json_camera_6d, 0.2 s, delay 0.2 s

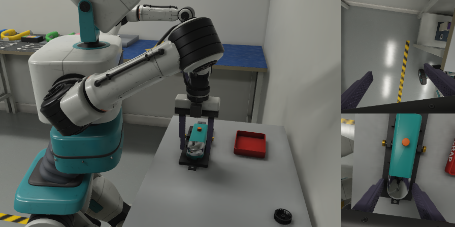R 78 104 979, -1 90 43, 98 9 -18, 70. L 64 -174 1388, -1 90 43, 7 43 -90, 128. Base. Camera 1373, 1 -90 -43
{"right": {"position": [0.078, 0.104, 0.979], "rotation": [0.200, -0.417, 0.887, 0.980, 0.091, -0.178], "gripper": 0.070}, "left": {"position": [0.064, -0.174, 1.388], "rotation": [0.997, -0.023, 0.070, 0.073, 0.425, -0.902], "gripper": 0.128}, "base": [0.000, 0.000, 0.000]}

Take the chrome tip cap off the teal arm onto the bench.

{"right": {"position": [0.079, 0.103, 0.978], "rotation": [0.201, -0.417, 0.886, 0.980, 0.091, -0.179], "gripper": 0.040}, "left": {"position": [0.064, -0.174, 1.388], "rotation": [0.997, -0.022, 0.070, 0.073, 0.425, -0.902], "gripper": 0.128}, "base": [0.000, 0.000, 0.000]}
